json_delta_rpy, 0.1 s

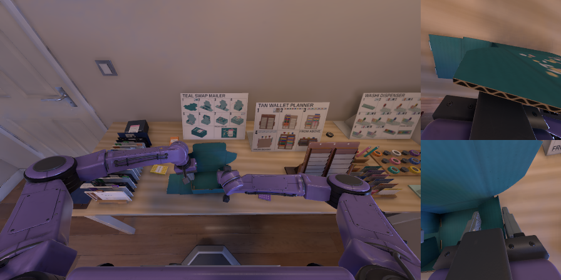R 492 -76 61, 64 2 -77, 5 -100 1, 51. L 466 94 65, 1 -17 -99, 6 -98 17, 0. Base. Head 0 48. Camera 129 0 714, 67 0 -74, 0 -100 0

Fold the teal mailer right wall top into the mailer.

{"right": {"position": {"x": -1.1, "y": 0.4, "z": -0.4}}}
